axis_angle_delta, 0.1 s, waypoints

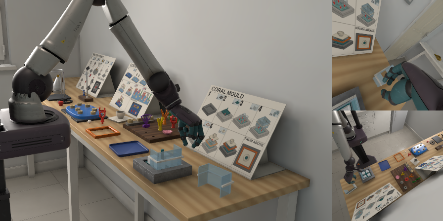R 535 -156 144, 0 -1 -100, 59 -81 1, 16, tips 15 31 124, 24 62 125, 7 63 125, -10 41 66, -21 39 60. Base. Camera -187 -1133 573, 52 82 -25, 85 -53 3

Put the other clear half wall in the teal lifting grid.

position: 2.0 -3.9 0.8; rotation: 0.03 0.00 1.00 18.5; gripper: 1.6; thumb: 0.0 0.0 0.0; index: 0.0 0.0 0.0; middle: 0.0 0.0 0.0; ring: 0.0 0.0 0.0; little: 0.0 -0.1 0.0
base: 0.0 0.0 0.0
